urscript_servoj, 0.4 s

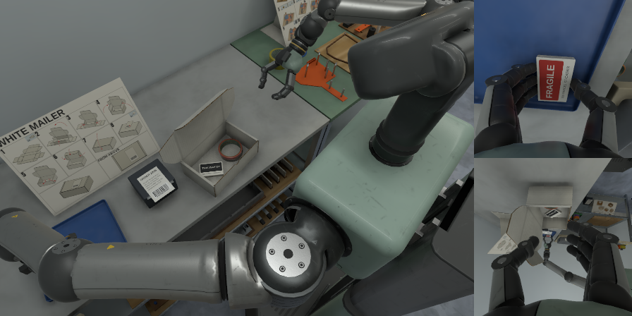R joints 94 77 -98 109 -54 34 -53, 488 -260 221, 8 72 -69, -99 -3 -14, 46, tips 0 -33 145, 23 31 147, 0 31 146, -23 31 147. L joints 88 47 -126 45 -60 24 86, 584 568 22, 0 0 -100, -99 16 0, 53, tips 0 37 145, 23 -33 147, 0 -33 147, -23 -33 147. Torso joints 771. Base. Camera 37 375 961, 39 -40 -83, -73 -68 -2
servoj([1.6404, 1.3524, -1.7023, 1.9024, -0.9427, 0.5998, -0.9316]) # right
rq_move(163) # right
set_thumb([0.000, -0.033, 0.145]) # right
set_index([0.023, 0.031, 0.147]) # right
set_middle([0.000, 0.031, 0.146]) # right
set_ring([-0.023, 0.031, 0.147]) # right
servoj([1.5418, 0.8162, -2.2065, 0.7865, -1.0507, 0.4251, 1.5066]) # left
rq_move(148) # left
set_thumb([0.000, 0.037, 0.145]) # left
set_index([0.023, -0.033, 0.147]) # left
set_middle([0.000, -0.033, 0.147]) # left
set_ring([-0.023, -0.033, 0.147]) # left
set_torso([0.771])
set_base([0.000, 0.000, 0.0000])

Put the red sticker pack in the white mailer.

set_thumb([0.000, -0.032, 0.145]) # right
set_middle([0.000, 0.030, 0.147]) # right
set_ring([-0.023, 0.030, 0.147]) # right
servoj([1.5543, 0.8194, -2.2085, 0.7945, -1.0657, 0.4218, 1.5036]) # left
rq_move(183) # left
set_thumb([0.000, 0.021, 0.142]) # left
set_index([0.023, -0.027, 0.145]) # left
set_middle([0.000, -0.027, 0.146]) # left
set_ring([-0.023, -0.025, 0.146]) # left
set_base([0.000, 0.000, 0.0004])
